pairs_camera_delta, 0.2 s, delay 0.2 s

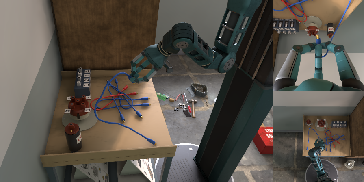R -19 -56 824, -75 60 28, -15 27 -95, 8, tips 0 -12 152, 11 6 150, 11 -6 130. Base. Camera 705, 5 -79 -62

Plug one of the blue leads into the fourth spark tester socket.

position x=-50 y=-88 z=+23 rotation rx=-2.1 ry=-1.3 rz=+17.4 grip=+5 thumb thumb_x=+0 thumb_y=+26 thumb_z=-17 index index_x=-27 index_y=-16 index_z=-22 middle middle_x=+1 middle_y=+0 middle_z=+0 | base forward=+0 left=+0 turn_left=+0.0
